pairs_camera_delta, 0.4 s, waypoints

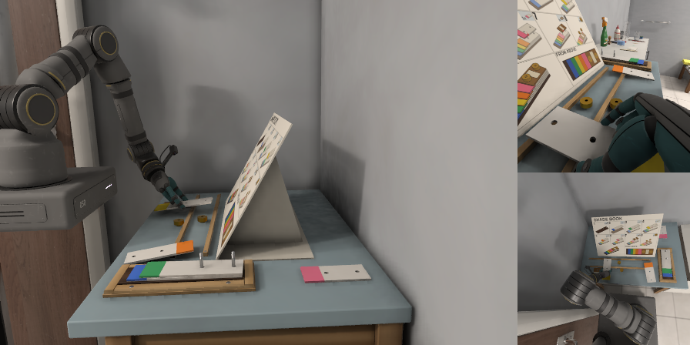R -209 84 1066, 68 72 17, 3 20 -98, 34, tips 13 7 105, 13 69 105, 5 37 58. Base. Camera 1101, -3 -98 -20

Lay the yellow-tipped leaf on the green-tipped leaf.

position x=-1 y=-45 z=-9 rotation rx=+0.0 ry=+0.1 rz=+0.0 grip=-15 thumb thumb_x=+1 thumb_y=+22 thumb_z=-3 index index_x=+2 index_y=-22 index_z=-4 middle middle_x=+0 middle_y=+0 middle_z=-3
